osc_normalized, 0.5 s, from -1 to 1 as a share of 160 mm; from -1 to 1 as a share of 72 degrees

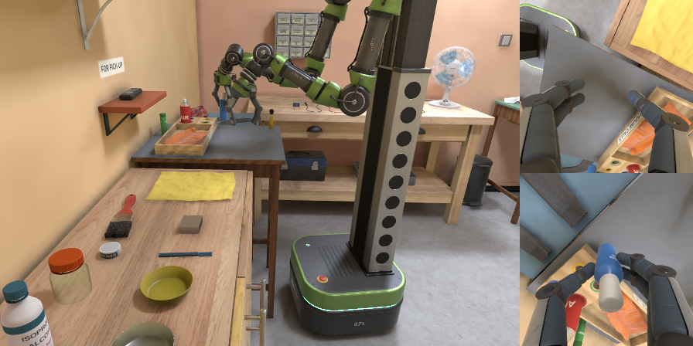R 568 -301 956, 0 0 -100, -74 67 0, 26, tips 0 -21 144, 12 22 147, -12 22 146. L 499 100 973, 0 0 -100, 98 22 0, 59, tips 0 39 145, 12 -38 146, -12 -38 146. Base. Camera 596 1343 1280, -12 -92 -38, -99 12 2

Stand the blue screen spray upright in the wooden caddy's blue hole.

[0.792, -0.133, 0.045, 0.000, 0.002, 0.048, 0.82, 0.000, 0.000, 0.000, 0.000, 0.000, 0.000, 0.000, 0.000, 0.000, 0.003, 0.000, -0.002, 0.000, 0.000, 0.000, 0.05, 0.000, 0.000, 0.000, 0.000, 0.000, 0.000, 0.000, 0.000, 0.000, 0.000, 0.000, 0.000]
